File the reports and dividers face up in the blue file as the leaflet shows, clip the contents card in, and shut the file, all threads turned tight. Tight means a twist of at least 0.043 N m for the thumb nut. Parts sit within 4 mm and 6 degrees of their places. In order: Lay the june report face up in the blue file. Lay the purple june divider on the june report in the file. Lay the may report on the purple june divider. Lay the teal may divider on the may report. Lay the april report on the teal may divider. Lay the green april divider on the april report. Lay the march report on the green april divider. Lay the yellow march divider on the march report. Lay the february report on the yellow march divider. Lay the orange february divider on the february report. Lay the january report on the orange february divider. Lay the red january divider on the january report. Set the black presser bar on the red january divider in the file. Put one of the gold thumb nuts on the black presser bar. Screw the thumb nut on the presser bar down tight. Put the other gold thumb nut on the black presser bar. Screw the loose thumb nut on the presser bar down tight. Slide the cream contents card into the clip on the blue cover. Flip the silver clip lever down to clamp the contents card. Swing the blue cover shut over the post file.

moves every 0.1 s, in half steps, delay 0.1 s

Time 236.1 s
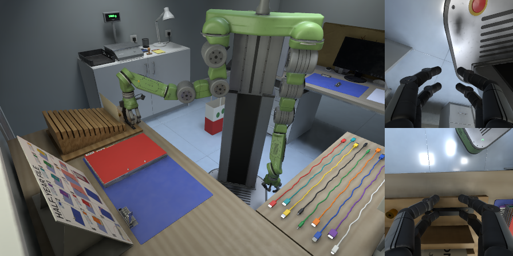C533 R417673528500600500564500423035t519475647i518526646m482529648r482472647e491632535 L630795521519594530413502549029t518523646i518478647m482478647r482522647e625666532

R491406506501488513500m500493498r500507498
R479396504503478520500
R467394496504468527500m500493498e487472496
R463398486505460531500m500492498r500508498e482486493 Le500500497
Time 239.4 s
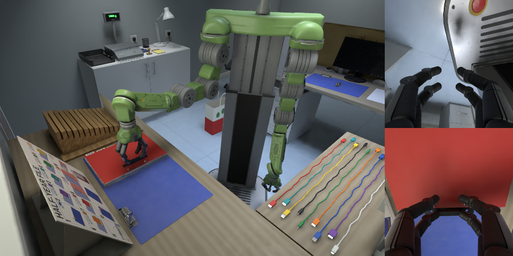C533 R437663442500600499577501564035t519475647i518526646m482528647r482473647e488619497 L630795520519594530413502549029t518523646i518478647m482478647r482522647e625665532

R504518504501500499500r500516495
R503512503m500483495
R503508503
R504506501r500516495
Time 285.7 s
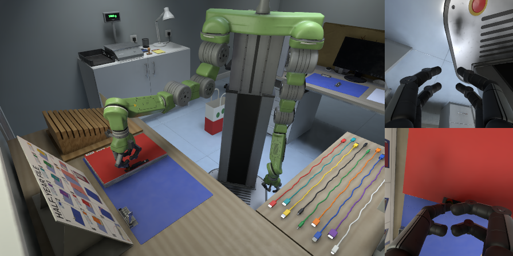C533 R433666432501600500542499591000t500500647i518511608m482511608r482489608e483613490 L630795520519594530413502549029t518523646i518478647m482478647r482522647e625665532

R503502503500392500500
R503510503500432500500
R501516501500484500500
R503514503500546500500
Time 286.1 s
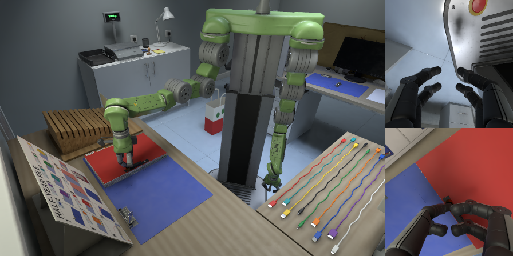C533 R433667432500600500481500598000t500501646i518511608m482511608r482489608e483611490 L630795520519594530413502549029t518523646i518478647m482478647r482522647e625665532

R503514503500596500500e500520500
R501514504501620499500t501497502
R504512504501624499500
R504512504501624499500t500495503
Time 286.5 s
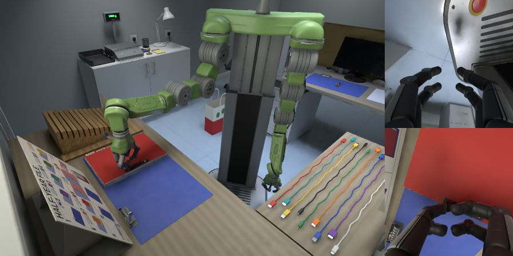C533 R433667432500600500546500589000t500503645i518511608m482511608r482489608e483613490 L630795521519594530413502549029t518523646i518478647m482478647r482522647e625666532

R504512504500624500500t500494503
R506512503500626500500
R504514501501626499500t500493503
R504514501500624497500
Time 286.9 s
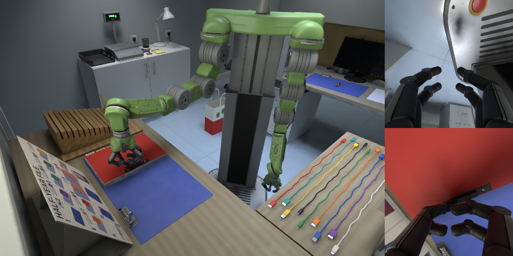C533 R433667433499600500598501519000t500502646i518511608m482511608r482489608e483618490 L630795521519594530413502549029t518523646i518478647m482478647r482522647e625666532

R504514501500624497500t500492504
R503516500501624499500
R503518500501624499500t500492504
R503520500501626499500
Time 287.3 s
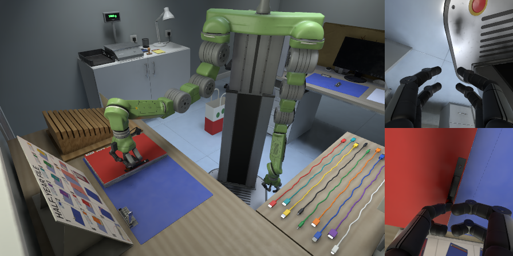C533 R433667433499600500576500435000t501502646i518511608m482511608r482489608e482622489 L630795521519594530413502549029t518523646i518478647m482478647r482522647e625666532

R500522500500626497500t500492504
R500524500500624497500t500491504
R500528500501624499500
R500528500501624499500t500492504
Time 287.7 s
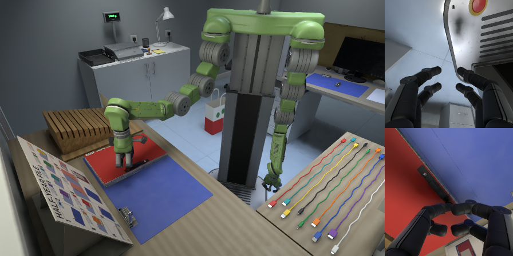C533 R433667432499600499497499400000t500501646i518511608m482511608r482489608e482626488 L630795521518594529413502549029t518523646i518478647m482478647r482522647e625665532

R500528503501618499500
R500528503501576496500
R500528503503530497500t500492505
hold
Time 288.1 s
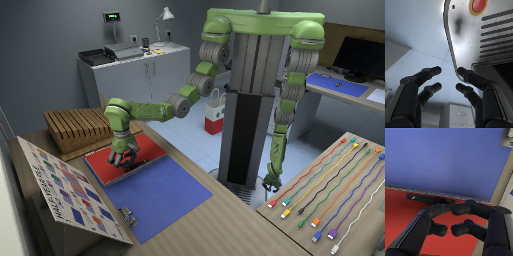C533 R433667432499600499436499423000t500501646i518511608m482511608r482489608e481628487 L630795521518594529413502549029t518523646i518478647m482478647r482522647e625666532

hold
R499530504500530497500t501491504
R499530504500554497500
R499530504503544497500t502490504
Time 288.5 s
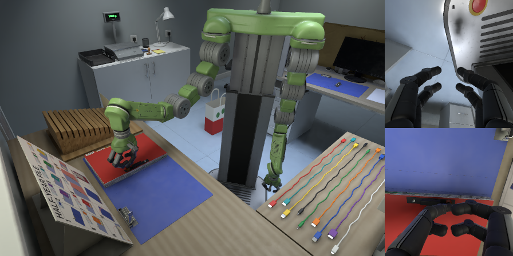C533 R433667432499600499426498433000t499501647i518511608m482511608r482489608e481629487 L630795521518594530413502549029t518523646i518478647m482478647r482522647e625666532

hold
hold
hold
R501512504t502490505
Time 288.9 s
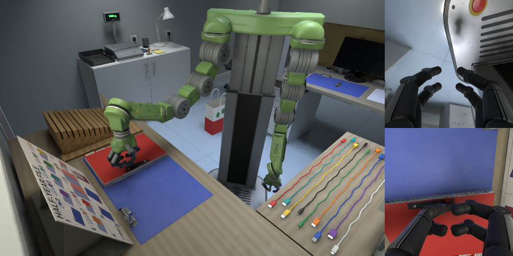C533 R433667432499600499418499442000t499501646i518511608m482511608r482489608e481629487 L630795521518594530413502549029t518523646i518478647m482478647r482522647e625666532

R501496504
R500478503e500478503 Le501500501
R504464504e500468500
R507468504t500496501e501476501
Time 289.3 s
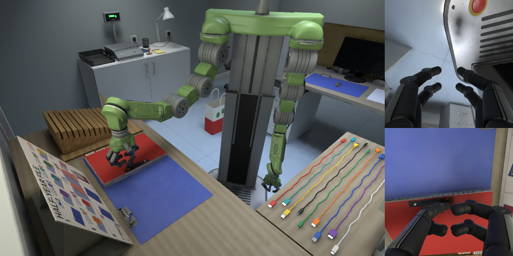C533 R432665432500600501418501443002t501493651i518511608m482511608r482489608e481627487 L629795520519594530413502549029t518523646i518478647m482478647r482522647e625666532

R506484503t499506497 Le500502500
Rt499508496
Rt499508496
hold
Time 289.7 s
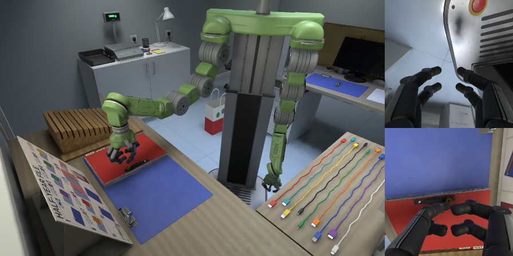C533 R433662432500600501418500443000t501497648i518511608m482511608r482489608e481624487 L630795521519594530413502549029t518523646i518478647m482478647r482522647e625666532

hold
R503498503t501497501i500501504m500501504r500499504
Rt505480506i500509521m500509521r500491521
Rt509455507i500533537m500533537r500467537
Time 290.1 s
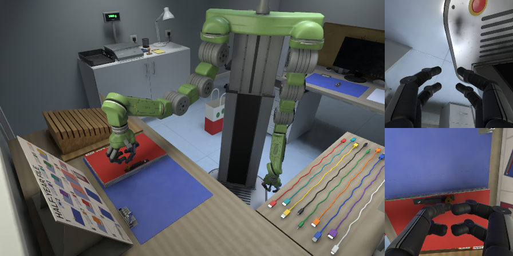C533 R433662432500600501418500443000t501498647i518512610m482512610r482488610e481624487 L630795520519594530413502549029t518523646i518478647m482478647r482522647e625666532

Rt513443502i500550534m500550534r500450534
Rt513447495i500553518m500554518r500447518
hold
Rt505482495m500517499
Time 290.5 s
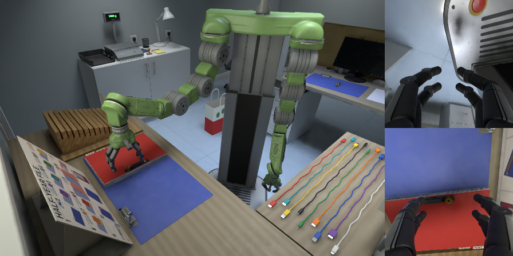C533 R433662432500600501418500443110t515437650i518563648m482564648r482437648e481624487 L630795520519594530413502549029t518523646i518478647m482478647r482522647e625666532

Ri500506499r500494499
hold
R490488513499496501500t501505499i500494500m500494500r500506500
R467472532496490504500t501512499i500487500m500488500r500512500e490484521 Le501500499
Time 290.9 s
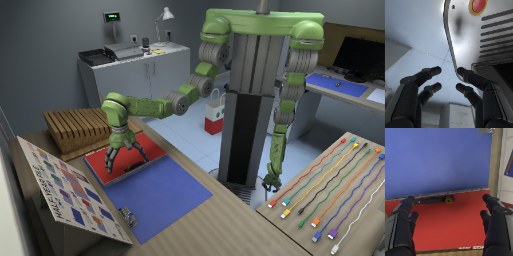C533 R433662432500600500418500443126t518426647i518574646m482574647r482426647e481624487 L630795520519594530413502549029t518523646i518478647m482478647r482522647e625666532

R447458552493486507500e484470535 Le503500497
R435450565491480508500t500510499i500489499m500490499r500510499e480464539
R430446572493476510500t500507500i500489500m500490500r500511500e477466542 Le500500500
R433446575494476511500t500506500i500488500m500489500r500511500
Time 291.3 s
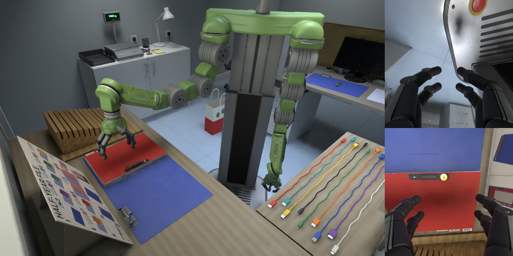C533 R420652444495600495426493433103t519440646i518559646m482560647r482441647e478619494 L630795521519594530413502549029t518523646i518478647m482478647r482522647e625665532

R437450579496476510500t500505500i500487500m500488500r500512500
R440450582497476511500t500506500i500488500m500489500r500512500
R444454589497476511500t500507500i500488500m500489500r500512500
R449456593500476511500t500509500i500488500m500488500r500512500
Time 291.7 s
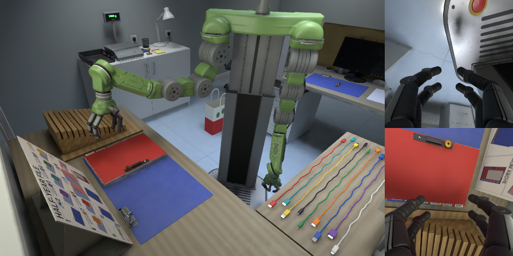C533 R406642460489599490440485421081t519447646i518544646m482546647r482455647e473613503 L630795521519594530413502549029t518523646i518478647m482478647r482522647e625666532

R454460596501476510500t500509500i500488500m500488500r500512500
R458462597501476510500t500509500i500488500m500488500r500512500
R463464602503476511500t500509500i500488500m500488500r500512500
R467466603503476511500t500511500i500495500m500488500r500511500
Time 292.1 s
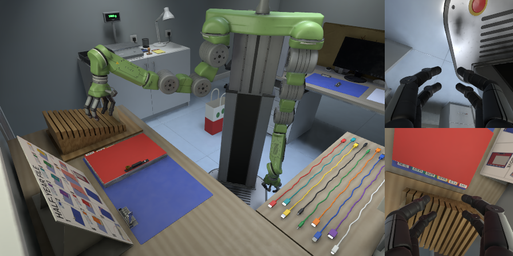C533 R396634481483598487457481412057t519458646i518531647m482533647r482468647e469610514 L630795521519594530413502549029t518523646i518478647m482478647r482522647e625666532

R472470606504476510500t500512500i500495500m500494500r500505500
R475474609504478510500t500512500i500497500m500495500r500504500e500482551
R480478610507478510500t500505500i500499500e503484551
R485482610508478509500t500502499i500492498m500492498r500508498e504488550
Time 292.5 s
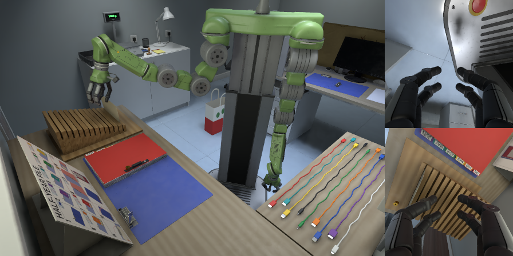C533 R390628504478597486474480405037t519472646i518524647m482524647r482476647e469606525 L630795520519594530413502549029t518523646i518478647m482478647r482522647e625665532

R489486612508478509500t500502500i500499500m500499500r500501500e504488550 Le501502507
R494492613510476507500t500501500i500499500m500498500r500502500
R498502612510476504500t500505499i500496499m500496499r500504499
R501512612510478501500t500503500i500501500m500502500r500498500
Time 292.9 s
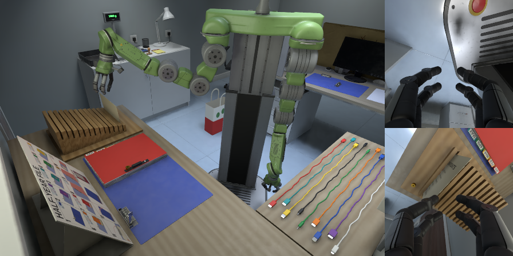C533 R387626528475596488493486401033t519473646i518522646m482521647r482479646e470604536 L630795521519594530413502549029t518523646i518478647m482478647r482522647e625666532

R504528606511478500500t500502500i500497500m500498499r500501499
R508542602513478496500t500501501i500503501m500504501r500496501
R509560589513476493500
R511576574513476490500
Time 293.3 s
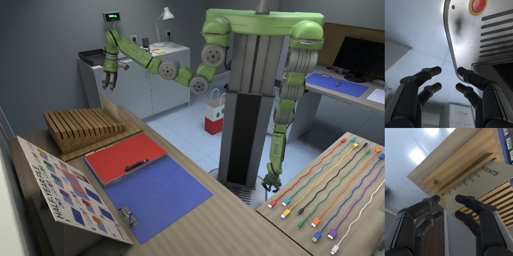C533 R388633551478597491509493401029t519476646i518521646m482521646r482479646e470605545 L630795521519594530413502549029t518523646i518478647m482478647r482522647e625666532

R511594551513478485500
R510602527511482483500
R507598510510488485500
R507584501507496484500
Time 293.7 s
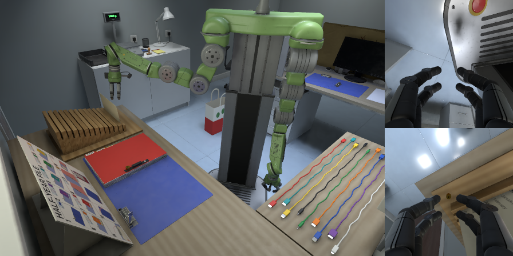C533 R390654560491599496524499403030t519477647i518522646m482523647r482478647e470610549 L630795521519594530413502549029t518523646i518478647m482478647r482522647e625666532

R507556501504500490500
R506524500
hold
hold
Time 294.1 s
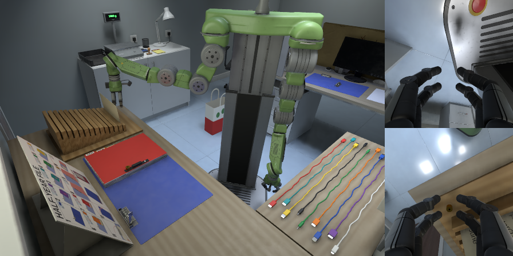C533 R391664561497600499525500403030t519477647i518523646m482523647r482478647e468615548 L630795521519594530413502549029t518523646i518478647m482478647r482522647e625666532

hold
hold
R500500500
R501500499
hold
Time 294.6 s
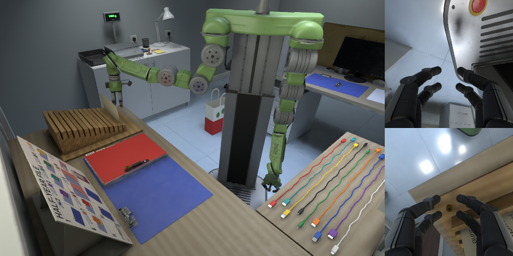C533 R391664561496600499525500403030t519477647i518523646m482523647r482478647e468615548 L630795521519594530413502549029t518523646i518478647m482478647r482522647e625666532

R501498499
R501498499
hold
R500502500
R494516500
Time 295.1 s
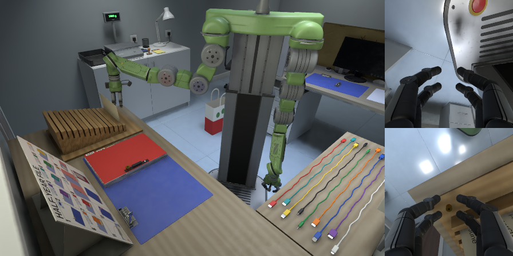C533 R391664560496600499525500403030t519477647i518523646m482523647r482478647e468615548 L630795521519594530413502549029t518523646i518478647m482478647r482522647e625666532

R490532501501500499500
R489534500
R492528497
R496522496
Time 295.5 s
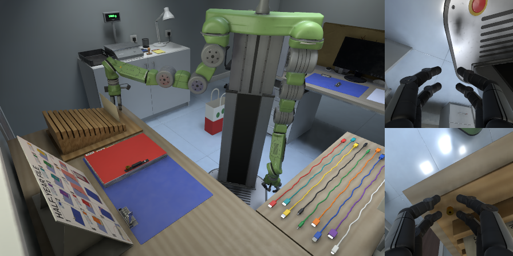C533 R388671560498600499525500403030t519477647i518523646m482523647r482478647e466617548 L630795521519594530413502549029t518523646i518478647m482478647r482522647e625666532

R500520494
R501512496
hold
hold
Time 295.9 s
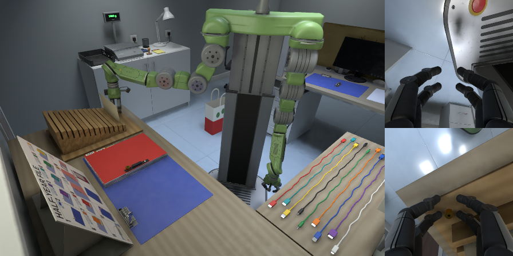C533 R388674560497600500525500403029t519477647i518522646m482523647r482478647e465619548 L630795521519594530413502549029t518523646i518478647m482478647r482522647e625666532

Rt500503500i500498501m500497500r500503500
Rt500505500i500496501m500495500r500505500
Rt500505500m500495500
Rt500505500i500495500m500495500r500505500
Rt500505500i500494500m500495500r500504500
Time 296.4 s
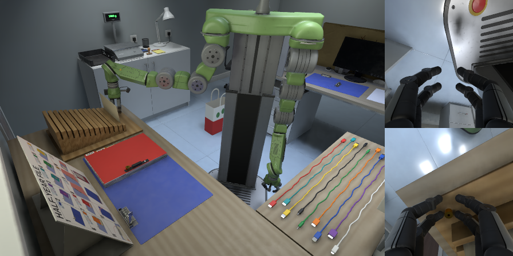C533 R388674559497600499525500403022t519482647i518520647m482518647r482482647e465619548 L630795521519594530413502549029t518523646i518478647m482478647r482522647e625666532

Rt500503499i500493498m500494498r500505498
Rt500507497i500488496m500489496r500511496
Rm500490496
Rr500510497
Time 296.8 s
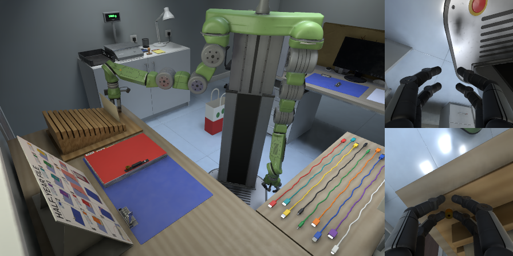C533 R388674560497600499525500403007t519488645i518511645m482514646r482485646e465619548 L630795521519594530413502549029t518523646i518478647m482478647r482522647e625666532

Rt500502500m500491497
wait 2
Rt500495503i500508504m500500501r500500501
R501492501
R506466509i500507503r500500501
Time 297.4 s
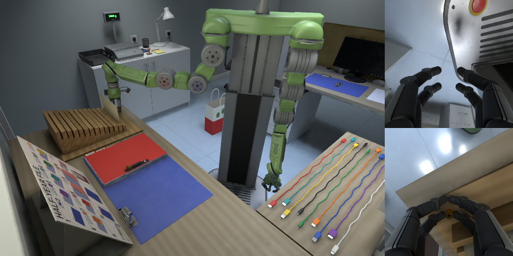C533 R388674560497600500525500403001t519490645i518507644m482515646r482486646e466619548 L630795521519594530413502549029t518523646i518478647m482478647r482522647e625666532

R507434513499500501500t500498500
R507410499496494507500
R506400477496488513500
R504400459496484513500m500498499r500502499e516460487
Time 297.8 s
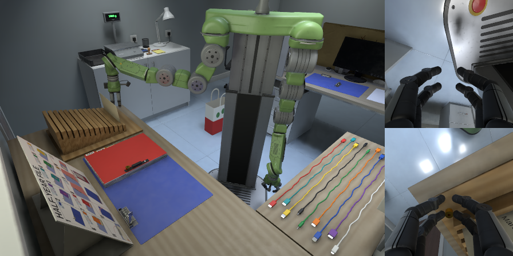C533 R388662561495600498527500404012t519486647i518514647m482516647r482484647e467614548 L630795521519594530413502549029t518523646i518478647m482478647r482522647e625666532

R505404448496482513500e514460483
R505412436494480514500m500497499e516466479 Le501502504
R510426425496478513500r500502499
R516436414496478510500r500503499
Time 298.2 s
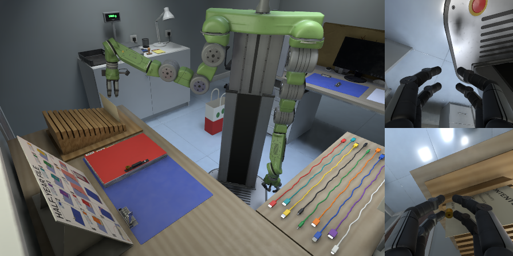C533 R389642550484599494539500408013t519485646i518514647m482515647r482485647e471607545 L630795520519594530413502549029t518523646i518478647m482478647r482522647e625665531

R519446405494478508500
R523464401494478506500m500497499
R526478398497478503500e510504465
R530492397499478501500e510510462
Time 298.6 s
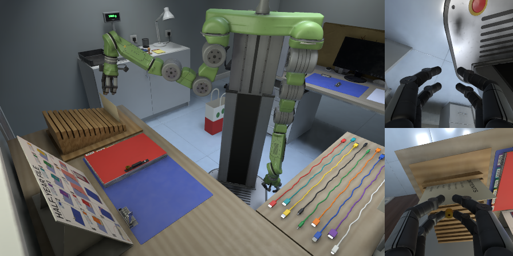C533 R392631530479597488554501416013t519485646i518514647m482515647r482485647e474604538 L630795521519594530413502549029t518523646i518478647m482478647r482522647e625666532

R535504398499478499500r500503498
R537512401500478497500r500504498
R542520403500478497500m500496499e512524463 Le499500499
R544526406501478496500
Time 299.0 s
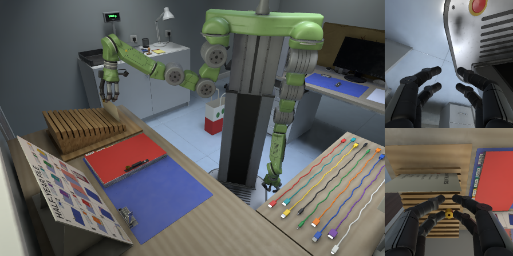C533 R399631508482597485567501425013t519485646i518514647m482515647r482485646e478606530 L630795520519594530413502549029t518523646i518478647m482478647r482522647e625666533

R547532408503478494500
R550536411503478494500
R556538414504478496500m500496498r500504499
R560540418506478494500
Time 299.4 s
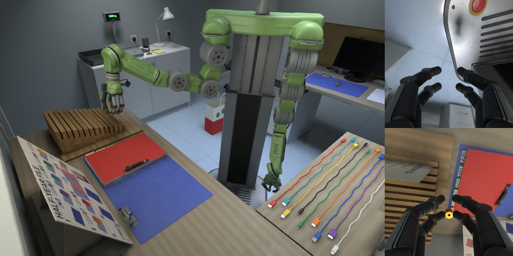C533 R409638488488598484578500437013t519485646i518514647m482515647r482485646e481611522 L630795521519594530413502549029t518523646i518478647m482478647r482522647e625666533

R564540423506478494500
R567542425506478494500r500504499
R570542431507478496500m500496499
R574542435507480496500
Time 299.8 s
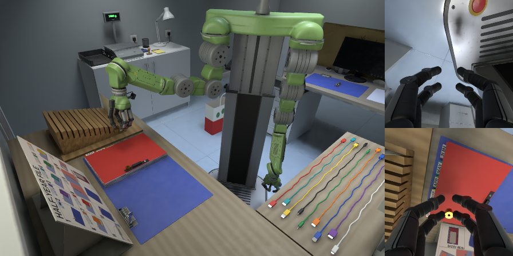C533 R422648471494599488587499451013t519485646i518514647m482515646r482485646e487615515 L630795520519594530413502549029t518523646i518478647m482478647r482522647e625666533

R577542438507480496500
R581542440506482497500r500505499
R581540445507486499500
R571532455506492497500m500495499
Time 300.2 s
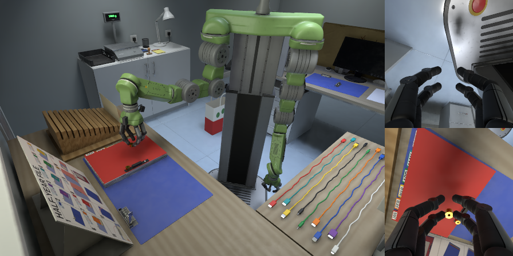C533 R438657457497600493593500464013t519485646i518514647m482515647r482485647e494620510 L630795520519594530413502549029t518523646i518478647m482478647r482522647e625666533

R557524466506498497500e523502489
R533514482e514496494
R511504494m500495498
hold
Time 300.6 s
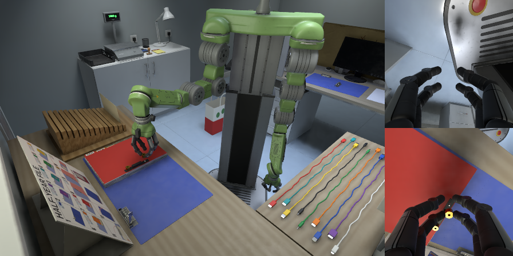C533 R450663449499600498594501467013t519485646i518514647m482515647r482485647e499622507 L630795520519594530413502549029t518523646i518478647m482478647r482522647e625665532

hold
Rm500495498
hold
R501496504
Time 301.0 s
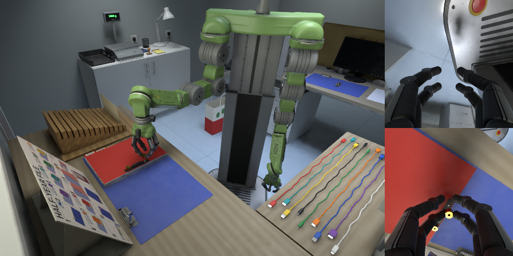C533 R450663449499600497594500467013t519485646i518514647m482515647r482485647e499622507 L630795520519594530413502549029t518523646i518478647m482478647r482522647e625666532

hold
Rr500505498
hold
hold
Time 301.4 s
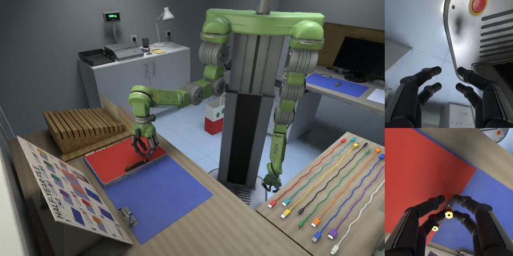C533 R450663449499600497594500467013t519485646i518514647m482514647r482485647e499622507 L630795520519594530413502549029t518523646i518478647m482478647r482522647e625666532

R501508501
R501518501
R501520504497498500500
R501516504
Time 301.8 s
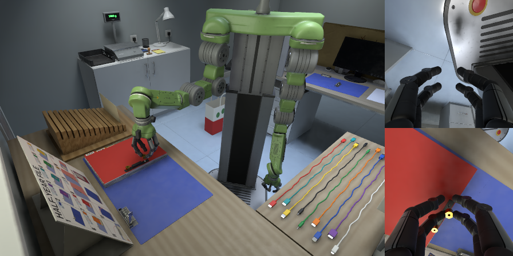C533 R450665449499600497594500467013t519485646i518514647m482515647r482485647e499623507 L630795520519594530413502549029t518523646i518478647m482478647r482522647e625666532

R501510501500500500500
R501504501r500506498
R501504501
R501504501m500494498
